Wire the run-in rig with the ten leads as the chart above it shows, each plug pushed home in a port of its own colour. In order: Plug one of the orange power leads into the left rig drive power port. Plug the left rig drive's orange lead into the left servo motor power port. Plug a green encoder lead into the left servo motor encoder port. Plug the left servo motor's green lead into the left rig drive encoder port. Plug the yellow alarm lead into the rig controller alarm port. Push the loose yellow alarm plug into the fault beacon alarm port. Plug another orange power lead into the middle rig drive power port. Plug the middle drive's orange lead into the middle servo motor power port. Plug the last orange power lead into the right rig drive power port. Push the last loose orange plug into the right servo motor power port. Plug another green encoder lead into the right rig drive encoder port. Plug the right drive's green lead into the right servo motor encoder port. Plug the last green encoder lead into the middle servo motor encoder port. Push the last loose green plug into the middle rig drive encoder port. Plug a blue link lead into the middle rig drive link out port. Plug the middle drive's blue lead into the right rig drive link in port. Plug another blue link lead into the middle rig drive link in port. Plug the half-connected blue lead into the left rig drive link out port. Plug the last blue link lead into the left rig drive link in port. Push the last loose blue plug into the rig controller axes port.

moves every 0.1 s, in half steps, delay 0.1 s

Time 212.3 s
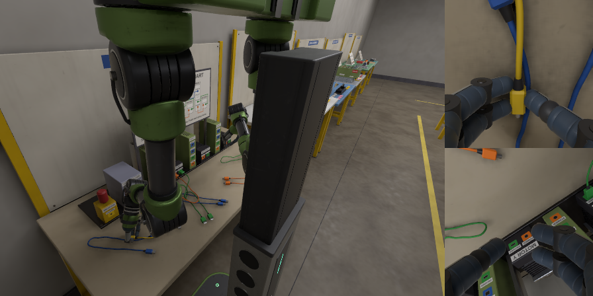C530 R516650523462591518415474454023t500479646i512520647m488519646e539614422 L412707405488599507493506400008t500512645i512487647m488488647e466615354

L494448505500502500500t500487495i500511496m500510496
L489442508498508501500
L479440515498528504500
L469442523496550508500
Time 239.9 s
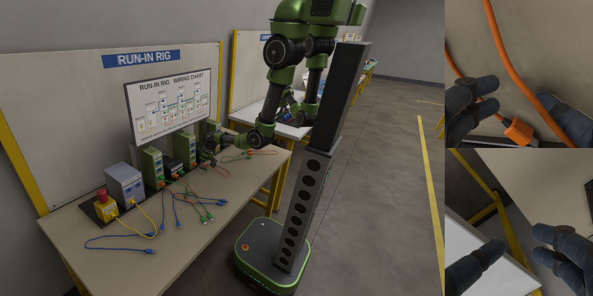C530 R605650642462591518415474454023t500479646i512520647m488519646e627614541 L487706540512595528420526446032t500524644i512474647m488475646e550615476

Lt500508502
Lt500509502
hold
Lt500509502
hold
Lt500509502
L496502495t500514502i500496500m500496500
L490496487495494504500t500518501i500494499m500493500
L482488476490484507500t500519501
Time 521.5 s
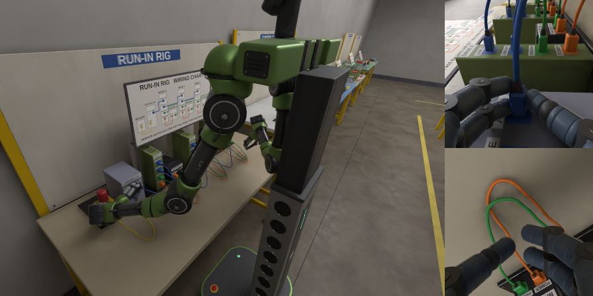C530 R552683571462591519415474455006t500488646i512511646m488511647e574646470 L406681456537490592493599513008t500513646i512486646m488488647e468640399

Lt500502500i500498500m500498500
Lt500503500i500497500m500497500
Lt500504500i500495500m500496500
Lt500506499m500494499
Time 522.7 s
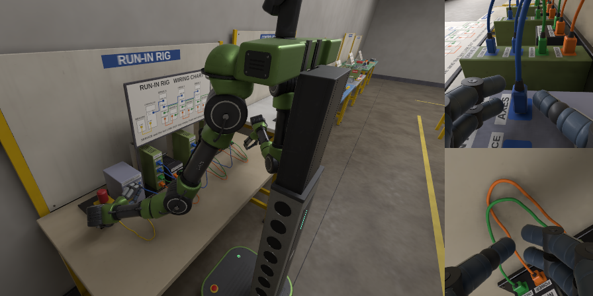C530 R552683571462591519415474454006t500488646i512511646m488511647e574646470 L406681450537491592493599513026t500522645i512479646m488479647e468640396

L524498392468494511500t500500501
L528496387446490518500t500499500
L527492390430484523500
L527492392419480528500
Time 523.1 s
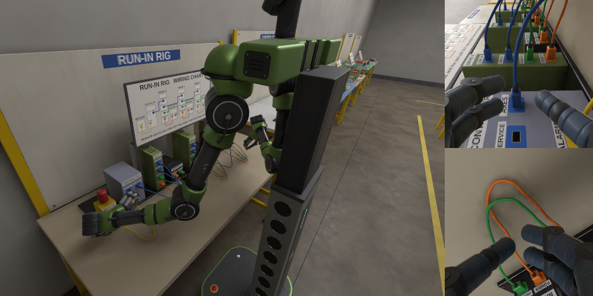C530 R552683570462591519415474454006t500488646i512511646m488511647e574646470 L409682434534509594487599495026t500522646i512479646m488479647e479644394

L525492394416476531500
L527492395414472532500
L527492395415468533500
L527494395418466537500
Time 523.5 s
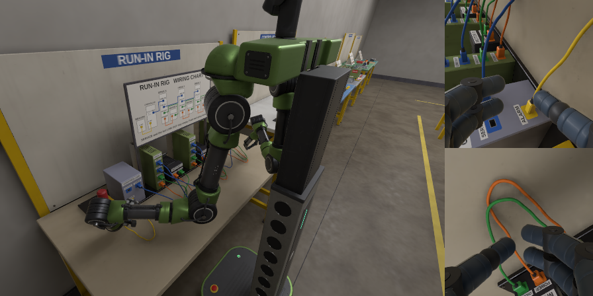C530 R552683571462591519415474455006t500488646i512511646m488511647e574646470 L413682417516554583476583451026t500522645i512479646m488479647e494647395

L528494397420464537500
L527496402426466538500
L526496411433466537500
L519496426445472533500
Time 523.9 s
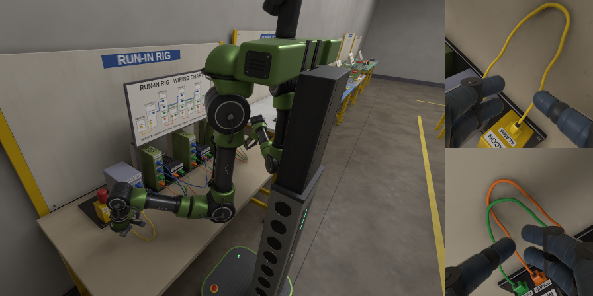C530 R552683571462591519415474455006t500488646i512511646m488511647e575646470 L416683401490584554476550417026t500522645i512479646m488479647e511647398

L515496444458480527500
L509496466473488518500
L504498482
hold
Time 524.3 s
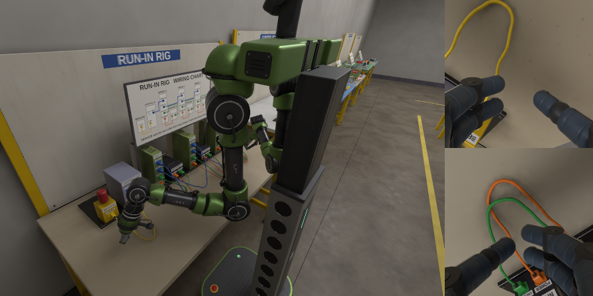C530 R552683571462591519415474454006t500488646i512511646m488511647e575646470 L418683392473591532480528406026t500522645i512479646m488479647e520646399

hold
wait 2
R502498499 L502498499
R502490499e500492500 L502490499e500492500
R502474499e500476500 L502474499e500476500
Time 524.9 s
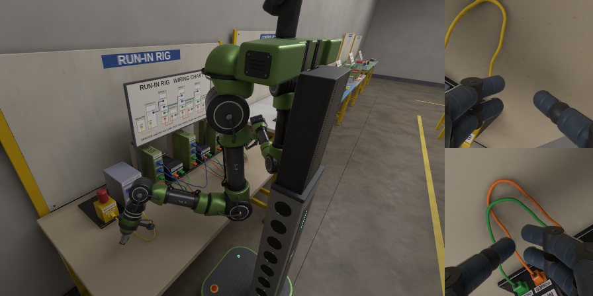C530 R552683571462591519415474454006t500488646i512511646m488511647e574646470 L418683391472591531480526406026t500522645i512479646m488479647e521646399

R502454499e498460501 L502454499e500458500
R502438499e500448503 L502438499e500448500
R502432499e500444503 L502432499e497444500
R502436499e500444503 L500434500e497442500
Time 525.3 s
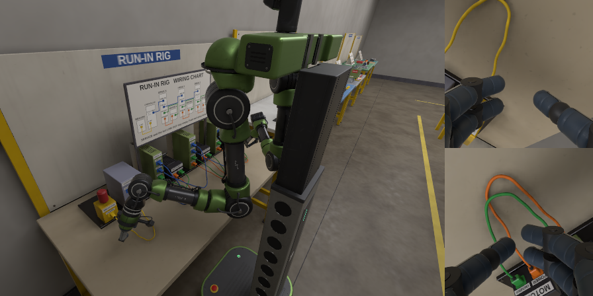C530 R552676571462591519415474455006t500488646i512511646m488511647e574639470 L418676391472591531480526406026t500522645i512479646m488479647e521639399

R501438502e500442503 L500438500e500442500
R500442500e500442500 L500442500e500440500
R500448500e500440497 L502448499e503440500
R502464499e500450497 L502464499e506450501
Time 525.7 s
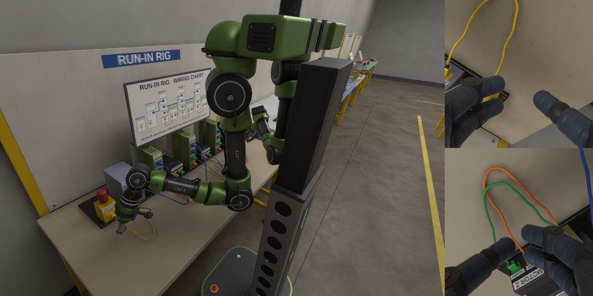C530 R552666571462591519415474455006t500488646i512511646m488511647e574630470 L418666391472591531480526406026t500522645i512479646m488479647e520630399

hold
hold
hold
hold
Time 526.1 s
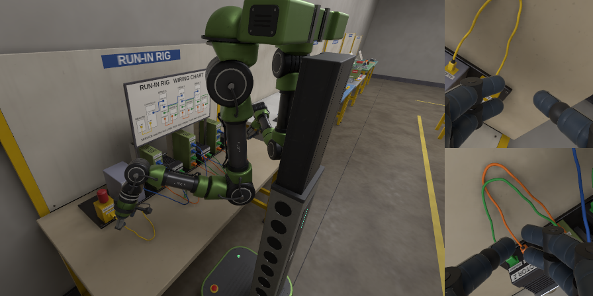C530 R552663571462591518415474454006t500488646i512511646m488511647e574626470 L418663391472591531480526406026t500522645i512479646m488479647e521626399

hold
hold
hold
hold
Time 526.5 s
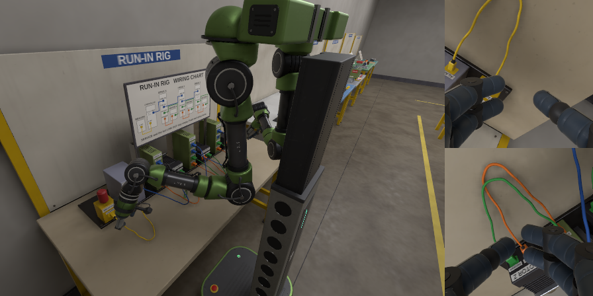C530 R552663571462591518415474455006t500488646i512511646m488511647e574626470 L418663391472591531480526406026t500522645i512479646m488479647e521626399

hold
hold
hold
hold
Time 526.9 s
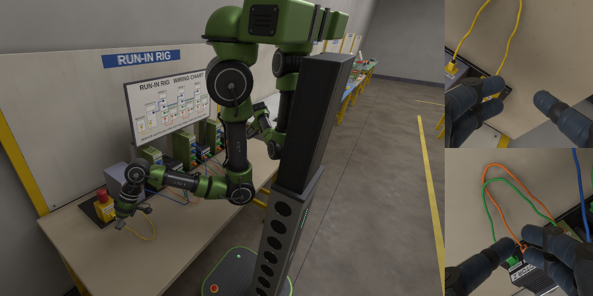C530 R552663571462591518415474454006t500488646i512511646m488511647e574626470 L418663391472591531480526406026t500522645i512479646m488479647e521626399

done
